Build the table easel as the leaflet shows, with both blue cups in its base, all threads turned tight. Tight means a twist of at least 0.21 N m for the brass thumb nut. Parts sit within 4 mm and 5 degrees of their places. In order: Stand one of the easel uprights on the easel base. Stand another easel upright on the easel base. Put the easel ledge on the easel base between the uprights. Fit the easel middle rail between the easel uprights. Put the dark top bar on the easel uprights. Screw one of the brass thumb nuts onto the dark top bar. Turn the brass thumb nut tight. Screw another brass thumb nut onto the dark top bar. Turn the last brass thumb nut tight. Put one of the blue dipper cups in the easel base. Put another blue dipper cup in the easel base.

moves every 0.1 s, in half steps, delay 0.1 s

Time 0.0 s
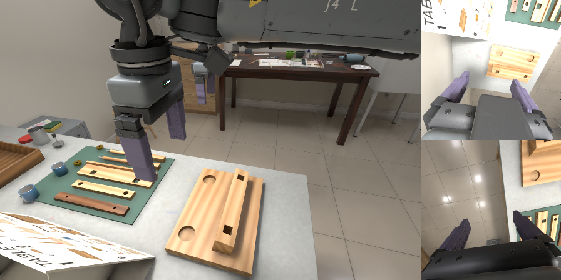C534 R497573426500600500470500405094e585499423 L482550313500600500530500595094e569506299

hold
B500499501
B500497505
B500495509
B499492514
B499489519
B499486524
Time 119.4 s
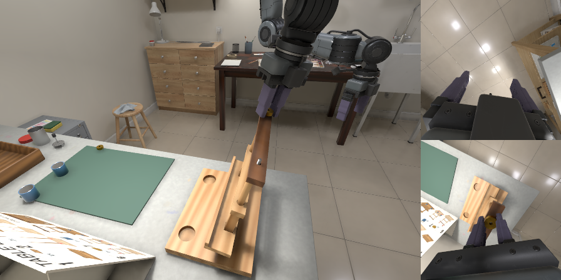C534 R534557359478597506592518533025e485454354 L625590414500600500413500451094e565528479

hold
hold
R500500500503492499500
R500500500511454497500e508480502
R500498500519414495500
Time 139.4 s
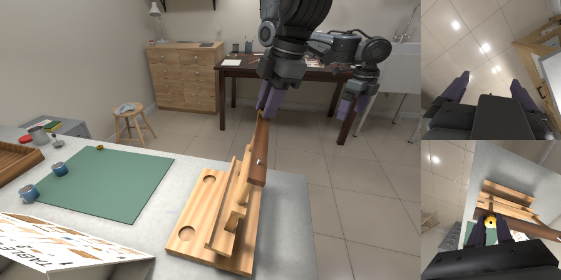C534 R533557360480598505512508401025e485448354 L625590414500600500413500451094e565528479

R500500500481604505500e498500499
R500500500480602507500e502502501
R501500503480602507500e503496502
R499500502480602507500e502498501
R499500502480602507500e497502501
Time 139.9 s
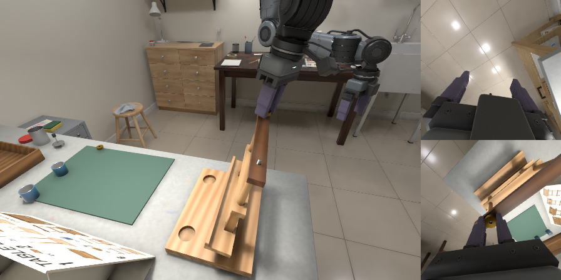C534 R533557359480598506424488436025e484450353 L625590414500600500413500451094e565528479

R500500500479604504500e497500498
R500500500478604506500e500502500
R500500500480602507500e497504501
R500498500481602505500e501498498
R500498500478604506500e500500500
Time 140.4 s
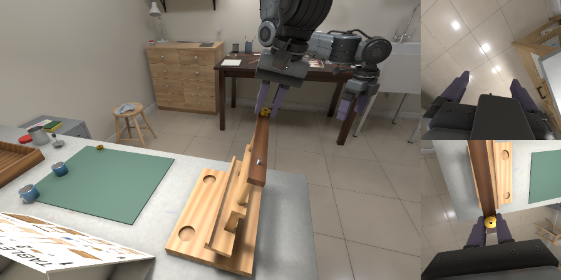C534 R532557359480598506411480541025e484450353 L625590414500600500413500451094e565528479

R500498500480604507500e502496501
R500498500480604507500e502496501
R500498500478604506500e500498500
R500498500478606506500e498502499
R500498500480606507500e500502500
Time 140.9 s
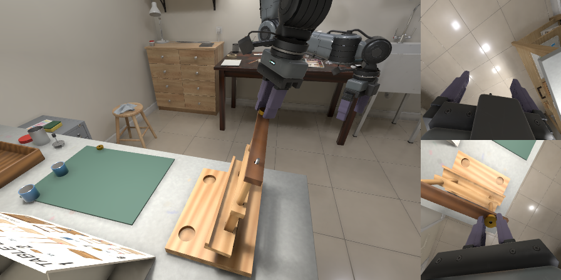C534 R533557359480598506487492599027e484450353 L625590414500600500413500451094e565528479

R500500500480606507500e497502501
R500500500481598505500e498500499
R500500500486560504500
R500500500495522502500
hold
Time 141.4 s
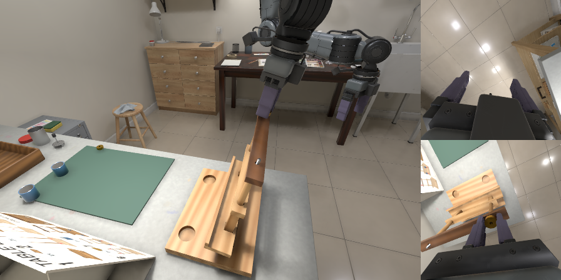C534 R533557359480598505551506586027e484450353 L625590414500600500413500451094e565527479

hold
R500500500500502500516
hold
hold
hold
hold
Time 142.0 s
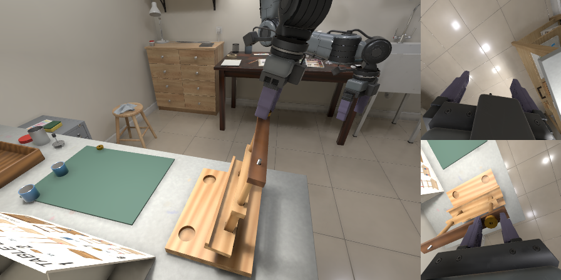C534 R532557359480598506552506585043e484450353 L625590414500600500413500451094e565527479

hold
R500498500
R503488499
R504474500e503476499
R497464505500498500500e497462496
R481464513501494498500e483454490
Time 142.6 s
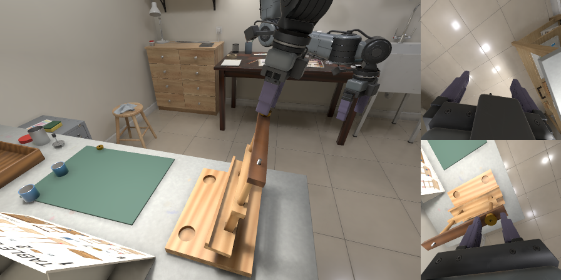C534 R533552360480598505552506585042e484446353 L625590414500600500413500451094e565528479

R451484525504488497500e458468481
R426506538504482497500e440490476
R413524545502480497500
R412530542502480497500
R412534538502480497500
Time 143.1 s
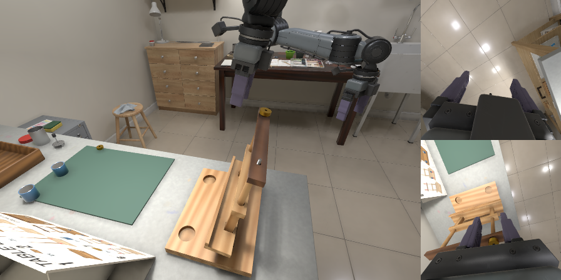C534 R513554370483598504537502593042e468443348 L625590414500600500413500451094e565528479

R413536536502478497500
R412536538501478498500e439530491
R412536538501480498500e430538493
R412536538502480497500e420546499
R410534537502480497500e415546505
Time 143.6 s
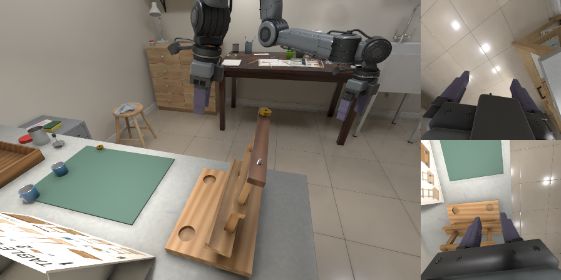C534 R489564380485599502518500598042e449452346 L625590414500600500413500451094e565528479

R412536538502480497500e408552512
R412536538500480496500e399556524
R412536538499480497500e395552531
R412536538501478498500e389542538
R413536536502478497500e384532552
